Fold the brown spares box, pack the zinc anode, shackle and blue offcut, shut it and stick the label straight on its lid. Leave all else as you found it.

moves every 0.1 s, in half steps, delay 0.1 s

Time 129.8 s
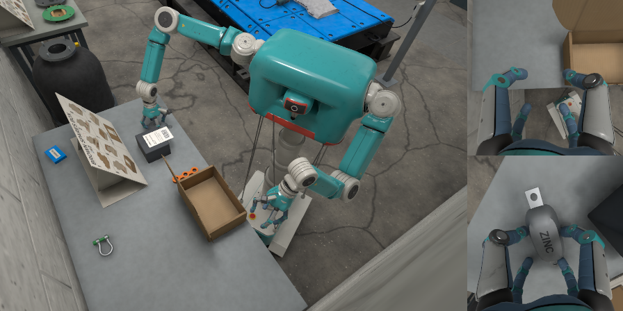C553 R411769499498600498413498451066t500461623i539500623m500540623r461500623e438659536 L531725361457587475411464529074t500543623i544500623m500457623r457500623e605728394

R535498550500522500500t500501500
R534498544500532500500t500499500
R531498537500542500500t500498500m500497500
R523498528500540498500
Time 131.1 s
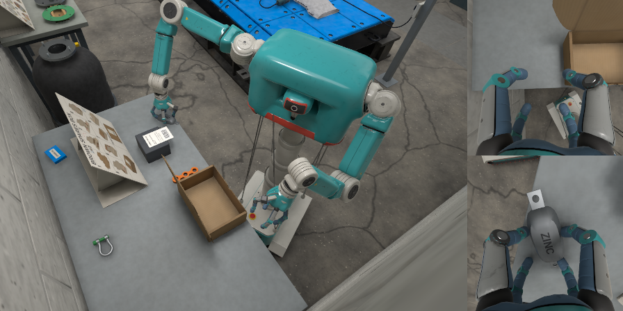C553 R421769512498600499401498486065t500461623i539500623m500539623r461500623e443655546 L532726361457587475411464529074t500543623i544500623m500457623r457500623e605728394

hold
Rt500499499i499500500m500498500r499500500
R502498498500494500500t500494499i505500500m500504500r495500500
R507498495502484498500t500493499i506500500m500505500
R509498493502480498500t500496500m500505500
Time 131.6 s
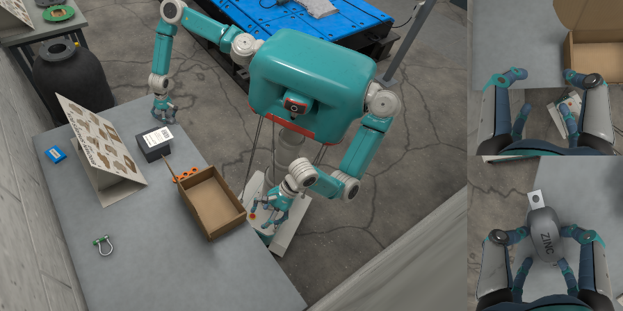C553 R421769511498600499401498485067t500459623i539500623m500540623r460500623e443655546 L532726361457587475411464529074t500543623i544500623m500457623r457500623e605728394

R507498493500478498500m500504500
R505498492500478498500i501500500m500502500
R507498493500478498500r499500500
R505500494500484500500
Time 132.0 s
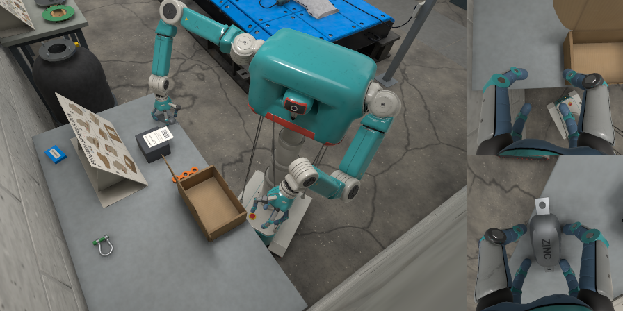C553 R422769510500600500405500469076t500455623i544500623m500545623r457500623e442655545 L532726361457587475411464529074t500543623i544500623m500457623r457500623e605728394

R502504498
R502506500500498500500
R500498500
Rm500499500
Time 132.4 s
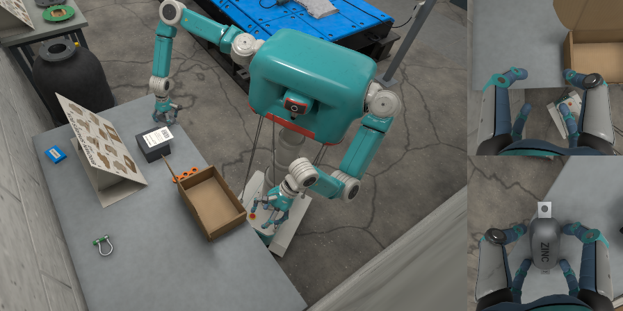C553 R423770509499600500408499462076t500455623i544500623m500545623r456500623e442656544 L532725361457587475411464529074t500543623i544500623m500457623r457500623e605728394

R500498500
hold
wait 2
Rt500504500i496500500m500496500r504500500
Rt500505500i495500500m500495500r505500500
